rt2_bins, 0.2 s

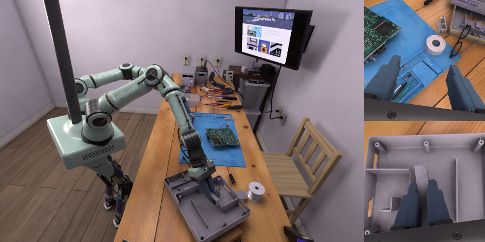R 167 -720 126, -2 -58 -81, -100 3 -1, 15. L 403 -294 193, -3 -78 -63, -100 3 0, 67. Camera -225 -965 755, 56 61 -55, 76 -65 4

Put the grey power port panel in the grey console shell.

0 126 126 128 128 129 125 252 128 128 128 128 128 128 73
